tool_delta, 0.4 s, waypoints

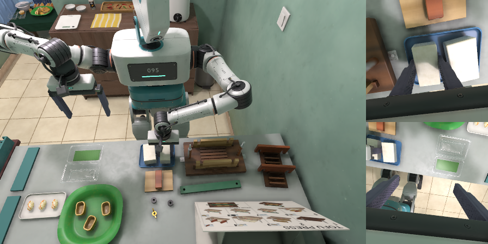R -337 601 480, 0 100 0, -100 0 -9, 128. L -68 886 468, 0 100 0, -100 0 -4, 48. Base. Camera 1712, 2 80 59, 100 -2 0

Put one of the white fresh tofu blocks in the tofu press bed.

R500500500 L500500430500500500497 B500500500
